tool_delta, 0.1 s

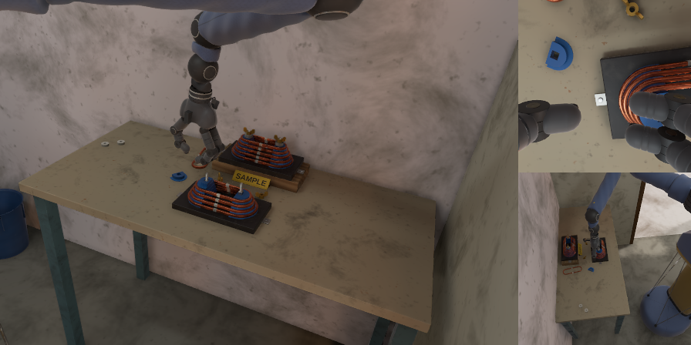R -137 578 1042, -9 100 4, 83 10 -55, 38, tips 0 -31 159, 15 29 160, -15 29 160. Base. Camera 702, 4 51 86, 100 -9 0

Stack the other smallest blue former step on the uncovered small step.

R519452531494501520501t500499500i500500500m500500500 B500500499
